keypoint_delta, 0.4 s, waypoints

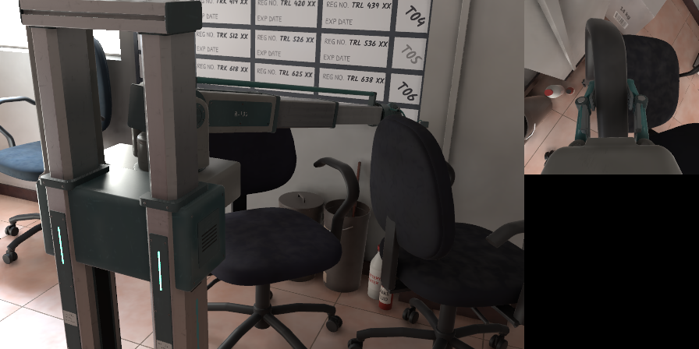R 589 616 1818, 60 79 -16, 22 -35 -91, 43. Base. Camera 1282, 0 34 94, 100 -1 0

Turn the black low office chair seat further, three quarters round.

R426501451494496529517504558 B500500500
